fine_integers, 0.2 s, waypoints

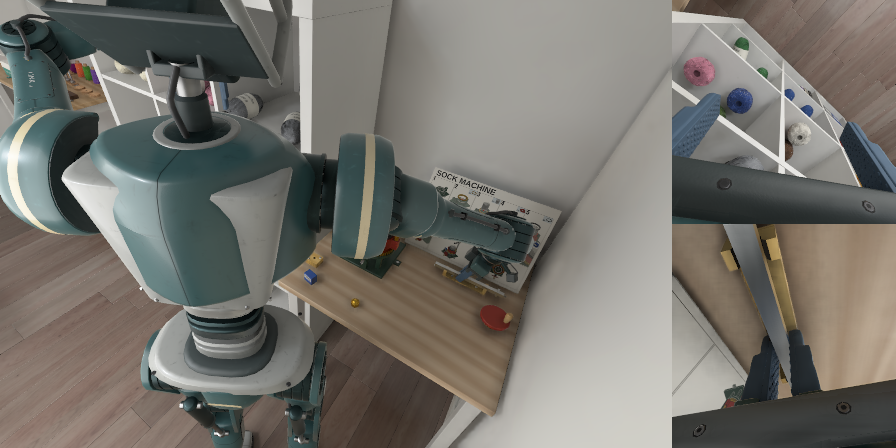R 359 -588 22, 17 30 -94, -86 50 0, 11. L 510 204 456, 0 0 -100, 0 100 0, 110. Base. Camera -343 -182 801, 76 0 -65, 6 -100 6
35897,-58793,2179,-14078,24545,2501,1077,50980,20375,45585,3,-31414,5,11000,0,0,0

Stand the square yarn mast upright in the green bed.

35840,-57794,4679,-10481,25835,3839,0,50961,20369,45557,11,-31411,10,11000,4,8,3
